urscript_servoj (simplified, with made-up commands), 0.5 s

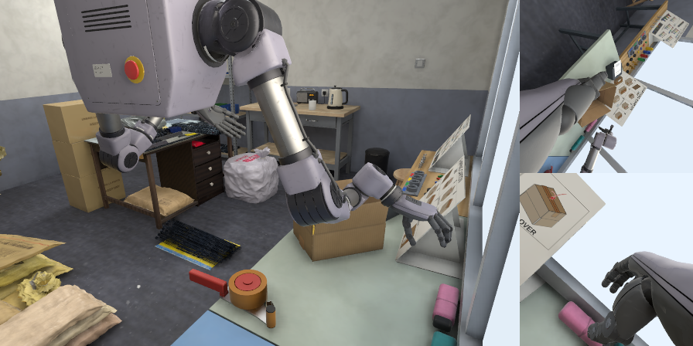R joints -7 23 82 -32 -83 96, 329 -585 166, -10 -31 -94, 1 -95 31, 58, tips 15 10 125, 24 83 125, 5 84 125, -14 83 121, -36 84 110. L joints 9 14 122 80 -85 109, 462 82 469, -5 -96 26, -42 26 87, 29, tips 55 -104 74, 30 -143 97, 5 -153 102, -20 -147 95, -44 -122 85. Torso joints 590. Base. Camera -518 -530 646, 83 44 -35, 46 -89 -3
right: servoj([-0.1260, 0.4089, 1.4251, -0.5594, -1.4446, 1.6811])
right: rq_move(100)
right: set_thumb([0.015, 0.010, 0.125])
right: set_index([0.024, 0.083, 0.125])
right: set_middle([0.005, 0.084, 0.125])
right: set_ring([-0.014, 0.083, 0.121])
right: set_little([-0.036, 0.084, 0.110])
left: servoj([0.1555, 0.2467, 2.1374, 1.3959, -1.4894, 1.8949])
left: rq_move(178)
left: set_thumb([0.055, -0.104, 0.074])
left: set_index([0.030, -0.143, 0.097])
left: set_middle([0.005, -0.153, 0.102])
left: set_ring([-0.020, -0.147, 0.095])
left: set_little([-0.044, -0.122, 0.085])
set_torso([0.590])
set_base([0.000, 0.000, 0.0000])

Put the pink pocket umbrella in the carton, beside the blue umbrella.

right: servoj([-0.2079, 0.4760, 1.3177, -0.5645, -1.3406, 1.9353])
right: rq_move(99)
right: set_index([0.023, 0.083, 0.125])
right: set_little([-0.036, 0.083, 0.110])
left: servoj([0.1565, 0.2477, 2.1365, 1.3968, -1.4888, 1.8947])
left: rq_move(179)
left: set_thumb([0.056, -0.105, 0.074])
left: set_index([0.030, -0.144, 0.097])
set_base([0.000, 0.000, -0.0002])
